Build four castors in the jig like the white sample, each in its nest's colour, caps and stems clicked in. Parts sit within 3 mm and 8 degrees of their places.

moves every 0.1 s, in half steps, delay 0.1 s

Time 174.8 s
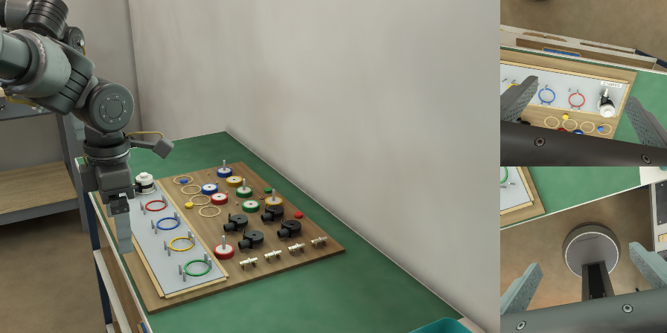C525 R446610424500600500538500408110e422515363 L394610541500600500462500592110e333530523

hold
B504500498
B515500492
B529500484
B542499477
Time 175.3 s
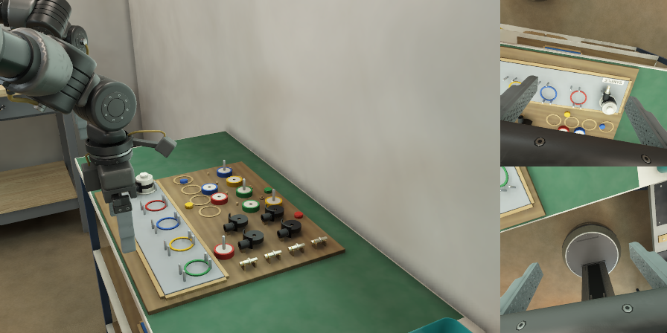C525 R449609423501600500537500407110e424515364 L398609541501600500463500593110e337530524

R513506501 B553499471
L512504500 B560498468
B563498467
B560498468
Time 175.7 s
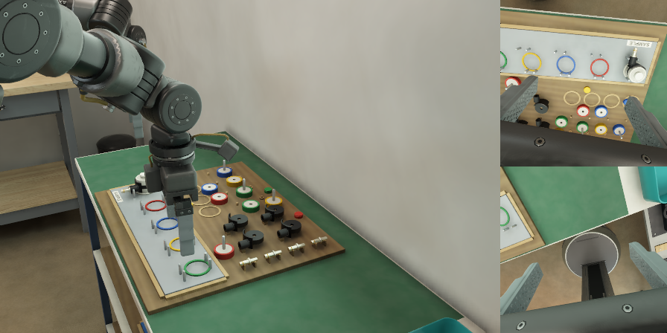C525 R475610422500600500529500404110e441515364 L435610544500600500471500596110e367531531

B556498471
B547499475
B534499483
R491496501 L491496501 B521500489
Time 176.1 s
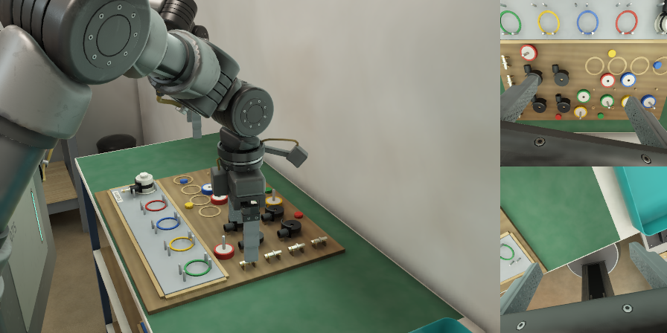C525 R499611418499600500521500402110e461515363 L468611543500600500479500598110e402530536

hold
hold
hold
hold
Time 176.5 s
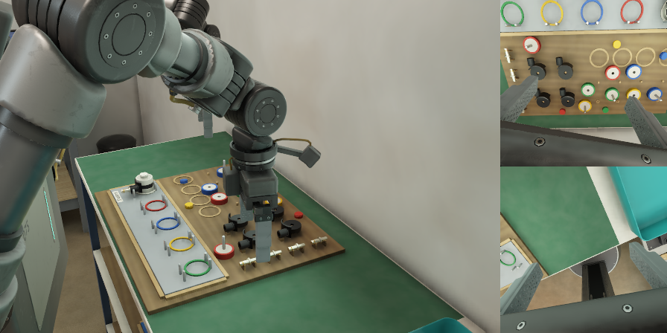C525 R501610417500600500520500402110e465515363 L472610543500600500480500598110e410530537

hold
hold
hold
hold
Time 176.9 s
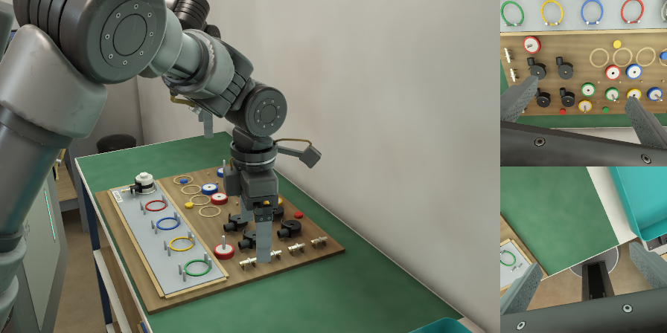C525 R501610417500600500520500402110e465515363 L473610543500600500480500598110e409530537

R498500499
hold
hold
R500498500 L500498500
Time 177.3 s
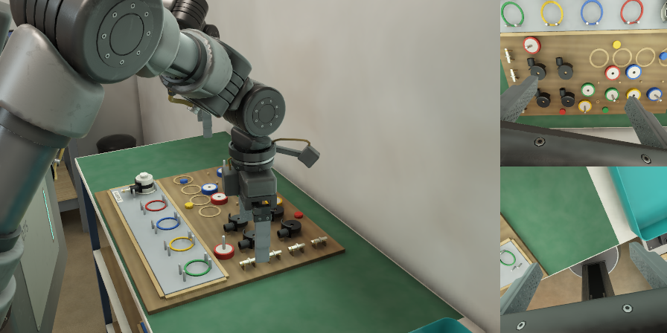C525 R501610417500600500520500402110e465516363 L472610543500600500480500598110e410530537

R498490499e500492500 L498490499e500492500
R498478499e500480500 L498480499e500480500
R500468500e500466500 L501468498e502468501
R500458500e500458500 L501458498e500458500
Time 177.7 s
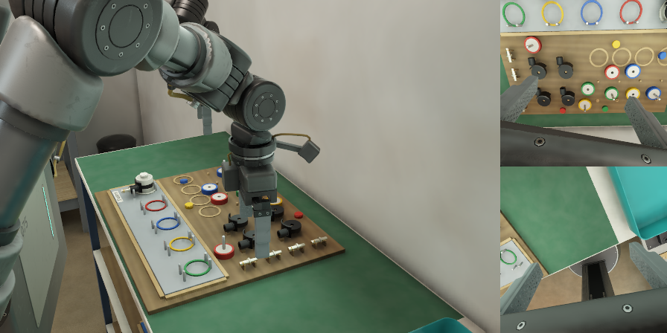C525 R501607417500600500520500402110e465514363 L472607543500600500480500598110e409529537

R500448500e498452499 L500448500e499450497
R500442500e494450498 L500440500e499446496
R498446499e496452499 L498446499e501450496
R501452498e498454499 L498452499e501454498
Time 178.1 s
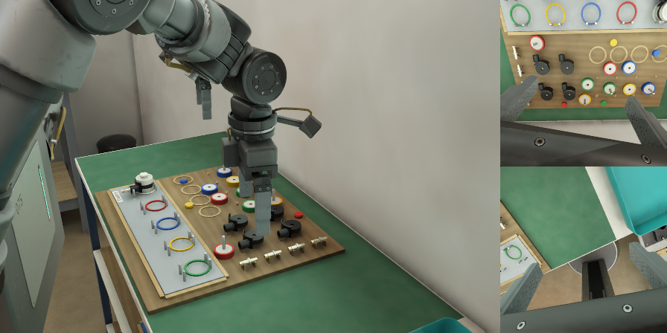C525 R501597417500600500520500402110e465505363 L472597543500600500480500598110e409520536

R501456498e500456500 L500456500e500456500
R500458500e502456501 L502458501e500456500
R500456500e502454501 L500456500e500454500
R500454500e502454501 L498454499e500454500
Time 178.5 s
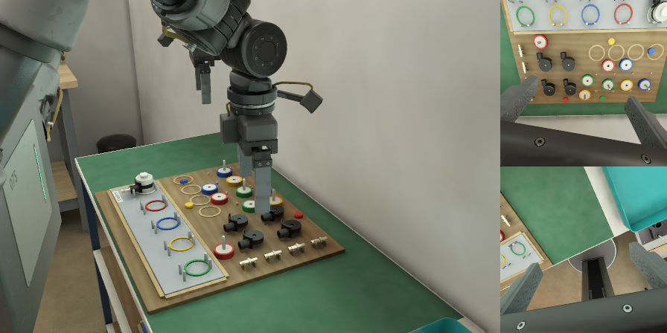C525 R501588417500600500520500402110e464496363 L472588543500600500480500598110e409510536

R500452500e500454500 L498452499e500454500
R498456499e500454500 L501454498e500456500
R500456500e500456500 L501456498e500456500
R500458500e500456500 L500458500e500458500
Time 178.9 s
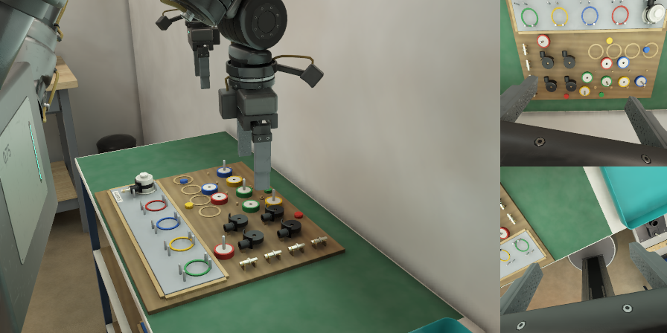C525 R501579417500600500520500402110e464487363 L472579543500600500480500598110e409501536

R500456500e500456500 L500458500e500456500
R500456500e500456500 L500456500e500456500
R501454498e500456500 L500454500e500456500
R501456498e500456500 L500454500e500456500
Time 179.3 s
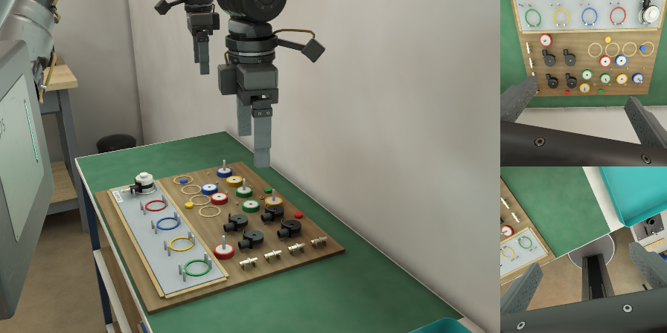C525 R501570417500600500520500402110e464478363 L472571543500600500480500598110e409493536

R501458498e500456500 L500456500e499456502
R500464500e504458501 L499462497e501460504
R500472500e508464503 L498472499e500466506
R498484499e506478502 L500486500e501480504
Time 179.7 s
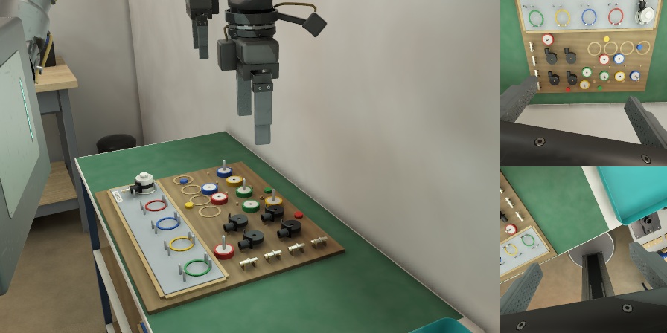C525 R501563417500600500520500402110e465469363 L472562543500600500480500598110e409484536

hold
R500500500
hold
hold
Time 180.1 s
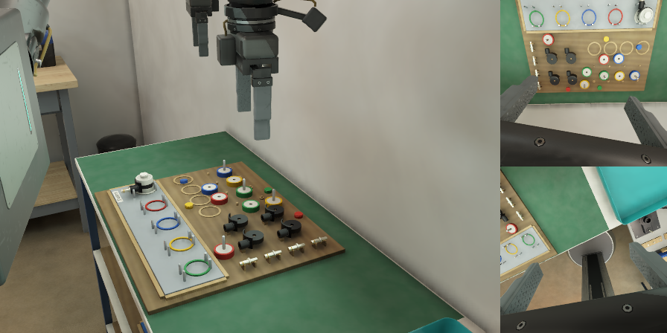C525 R501562417500600500520500402110e465467363 L472562543500600500480500598110e410482537

hold
E503502
E520514
E550533
E585556
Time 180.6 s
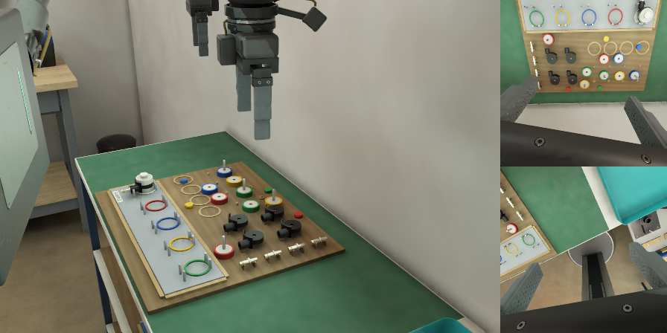C525 R501562417500600500520500402110e465467363 L472561543500600500480500598110e410482537

E612574
E624583
E617578
E594563
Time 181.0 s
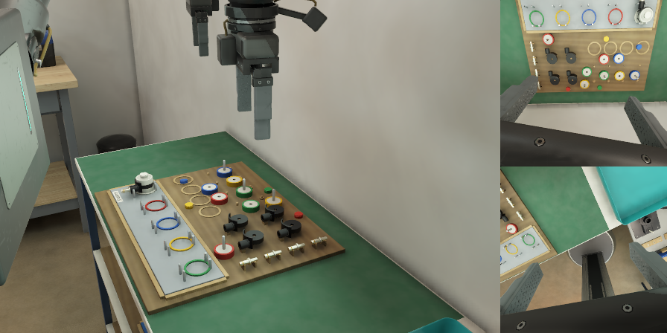C525 R501561417500600500520500402110e465467363 L472561543500600500480500598110e410482537

E559540
hold
hold
hold
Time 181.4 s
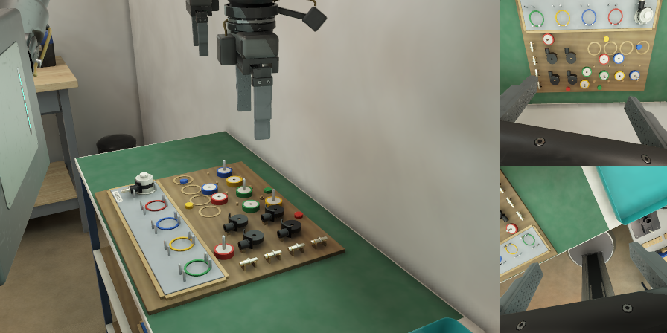C525 R501561417500600500520500402110e465467363 L472561543500600500480500598110e410482537

hold
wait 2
L490508503500510500500
L479522508500522500500
L457544517500544500500
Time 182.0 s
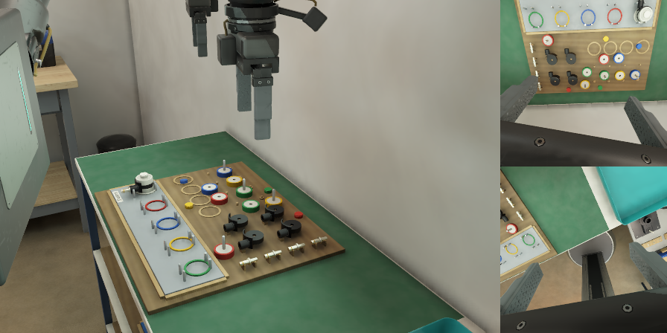C525 R501561417500600500520500402110e465467363 L471562543500600500484500599110e409482537

L439564526500564500500
L425578533500580500500
L419584534500586500500
L417586535500588500500
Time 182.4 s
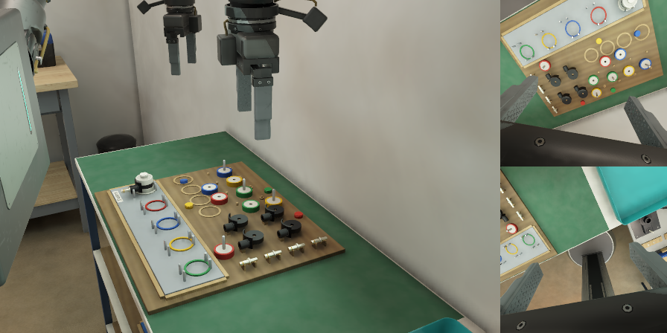C525 R501561417500600500520500402110e465467363 L459575548500600500528500596110e400488544

L418588532500588500500
L418588532501588502500
L419586534501588502460
L419586534501590502460
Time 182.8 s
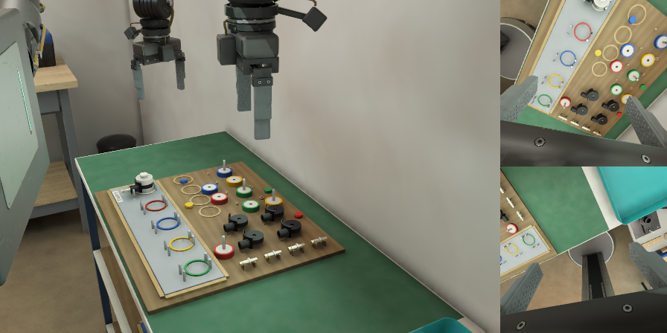C525 R501561417500600500520500402110e465467363 L443593555500600500577500563110e387500552

L419586534500590500460
L416586533500590500460e446532504
L416586533502588499460e461516497
L416586533503588501460
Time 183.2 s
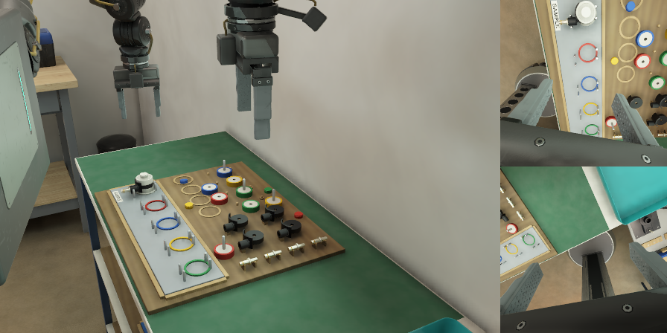C525 R501561418500600500520500402110e465467363 L427610562500600499600500508068e375510555

L419586534503588501469
L417586535500588500500
L419586536500590500500
L429582538500590500500
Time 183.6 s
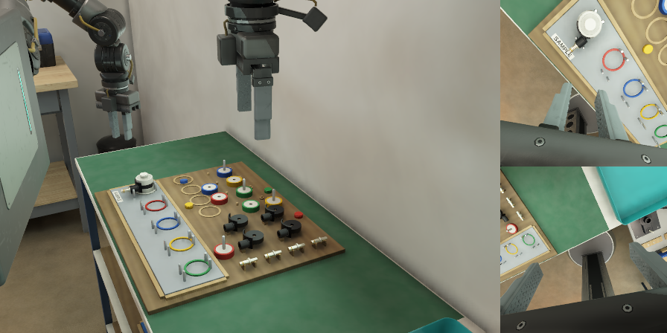C525 R501561417500600500520500402110e465467363 L411627568500600499587500450030e370513555

L449578541502586499500
L496568551508564494500
L543558564513538487500
L589540567517512480500
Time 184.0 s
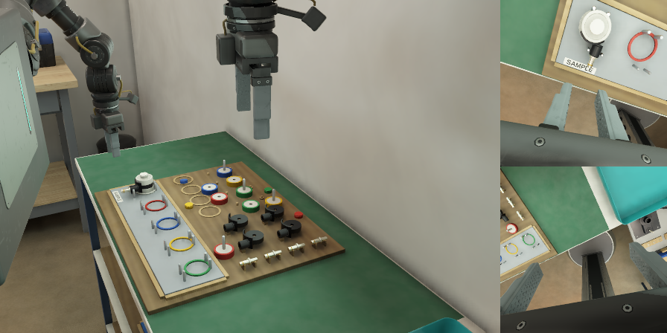C525 R501561417500600500520500402110e465467363 L405642578503600502552500414030e371520558

L616522567516494479500
L631512566516486479500
L632508564516486479500
L631508562516486479500
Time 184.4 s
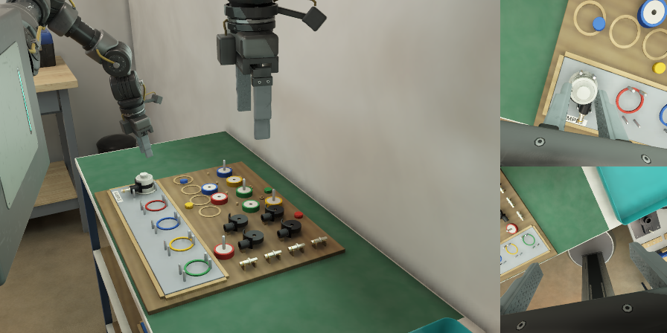C525 R501561417500600500520500402110e465467363 L427647591516598513554502416030e374534562

L631508562514486479500
L631510565514486479500
L631510565516486479500
L631510565517484476500
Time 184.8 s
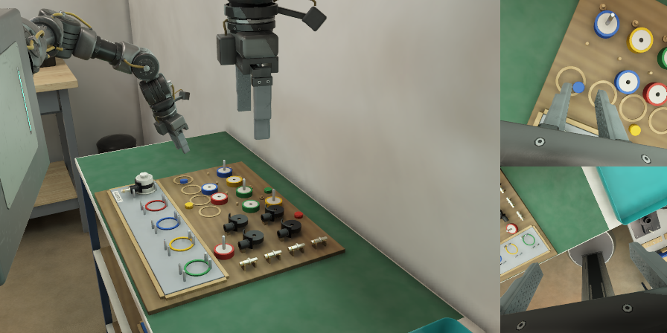C525 R501561417500600500520500402110e465467363 L453649604528593524562502421030e382554563

L627512562515484477500
L606532552513488482500
L582554539510492488500
L546558522506496495500
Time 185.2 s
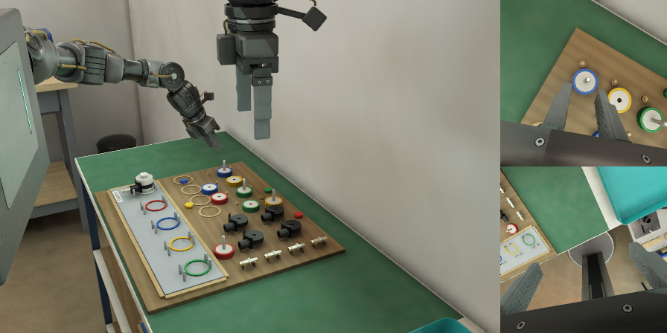C525 R501561417500600500520500402110e465467363 L475654615537586535568500427030e397572560

L521544510
L504524503
hold
hold
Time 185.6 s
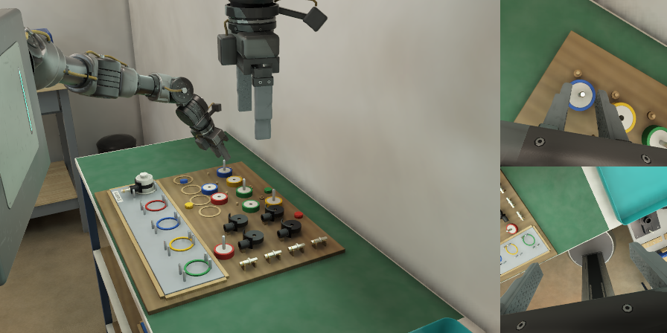C525 R501561417500600500520500402110e465467363 L479663617538585536569500428030e406580557

hold
hold
hold
L501514497
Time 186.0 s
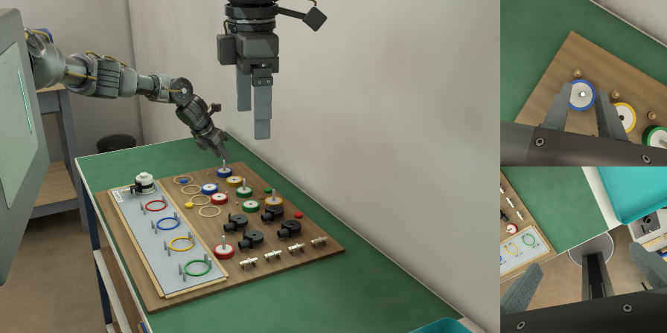C525 R501561417500600500520500402110e465467363 L479662617538585537569500428030e406580557

L501530497
L500542496
L502540499
L500526500
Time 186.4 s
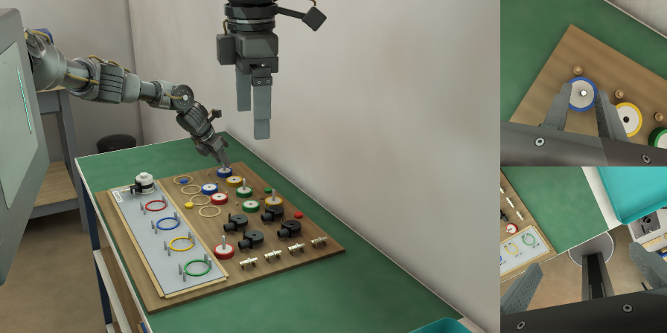C525 R501561417500600500520500402110e465467363 L479668617538585537569500428030e408583555

hold
hold
L499498498500498500470
hold
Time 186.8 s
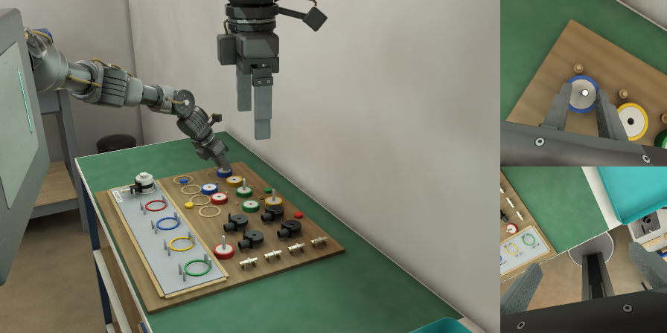C525 R501561417500600500520500402110e465467363 L479671617538585537569500428030e410585554

hold
hold
L500500500
hold
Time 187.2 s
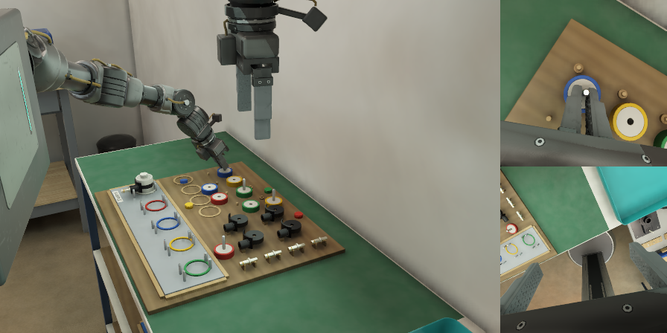C525 R501561417500600500520500402110e465467363 L479671616538585537570500428006e410585554

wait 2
L500484500
L497470495
L486462471500504500500
L473466437499508498500
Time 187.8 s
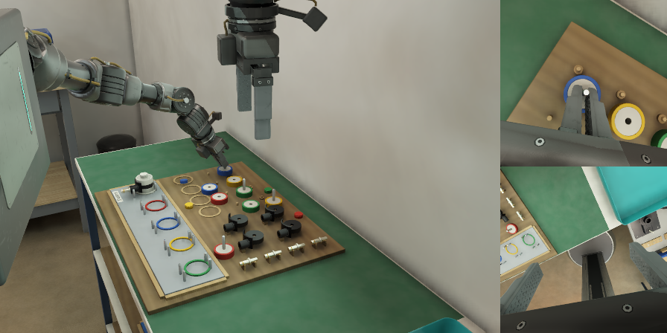C525 R501562417500600500520500402110e465467363 L479668617538585537570500429006e408584555

L461474412499512498500
L455484397500512500500
L455490393500512500500
L455492391498512501500
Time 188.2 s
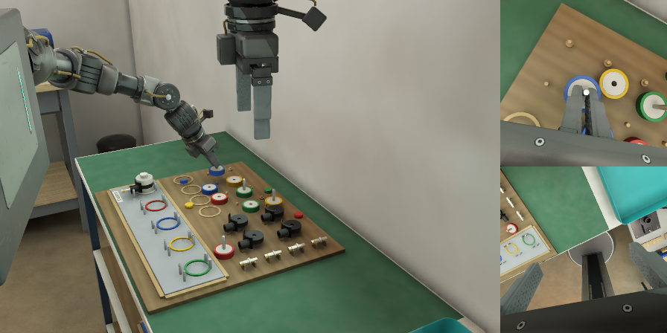C525 R501561417500600500520500402110e465467363 L473663602540585535565500424006e392576560

L455492393498512501500
L454492394498512501500
L453492392500512500500
L454490394499512498500
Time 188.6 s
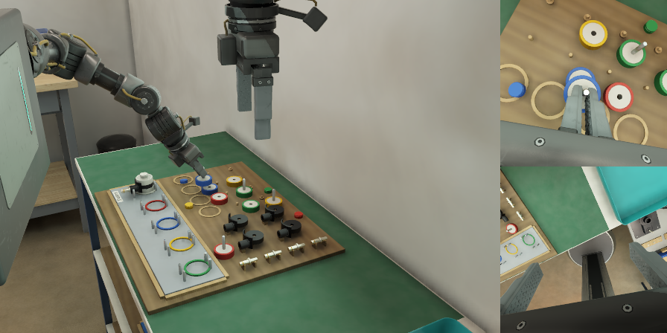C525 R501561417500600500520500402110e465467363 L464661581542585532559501419006e382565562

L454492394500514500500
L454492395498512501500
L454492395498512501500
L455490397500512500500
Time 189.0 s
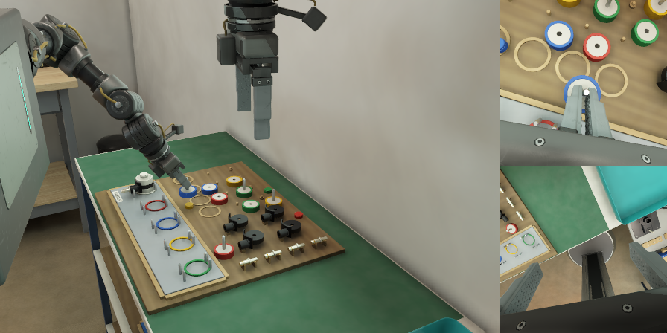C525 R501561417500600500520500402110e465467363 L455659560545585528552500415006e379558563

L455492397500512500500
L460496406500512500500
L474510435
L487522469
